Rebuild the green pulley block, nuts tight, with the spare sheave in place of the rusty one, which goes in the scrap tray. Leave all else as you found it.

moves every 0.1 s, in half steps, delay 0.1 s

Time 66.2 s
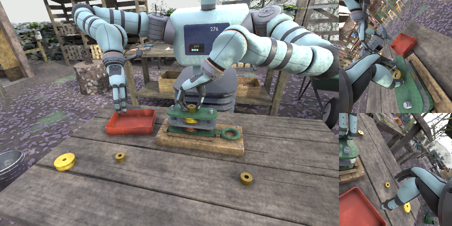C530 R461559367500600500512500401072t512497604i518581605m503582605e414498449 L513564366501600500600499500021t513477604i518443605m504443605e607536370

L500498500500390500500
L500498500500390500500t502487497i499508498
L500498500499390502500t502486496i499510497
L501496498499390502500t502485495
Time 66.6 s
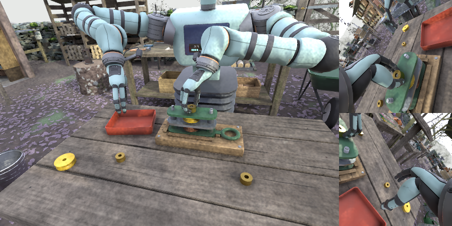C530 R461559367500600500512500401072t512497604i518581605m503582605e414498449 L513564366501600501567499574021t513477604i518443605m504443605e601530368

L501496498500392500500
L503496500500410500500
L503496500499434502500t501486496i500508498
L503496500499478502500t500494499i500504499m500502499e485488503
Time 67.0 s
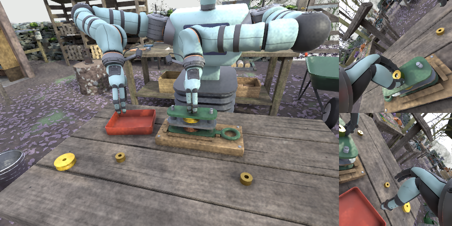C530 R461559367500600500512500401072t512497604i518581605m503582605e414498449 L512564366500600500497500600021t514477604i517444605m504443605e583514368

L504496501500526500500t500501500i500499500m500499500
L504498501501568498500
L503498503500596500500t500501500i500498500m500498500
L503498503500606503500t499502500i500498500m500497500
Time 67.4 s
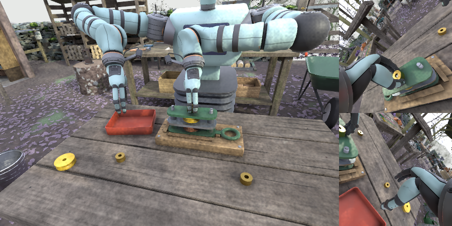C530 R461559367500600500512500401072t512497604i518581605m503582605e414498448 L512564366501600500510500600024t514479604i518442605m504442605e586519367

L503496503500610503500t499503500i500497500m500497500
L503496503499612502500i500498500m500498500
L503496500499610502500e550540516
L503496500500610503500i500499500
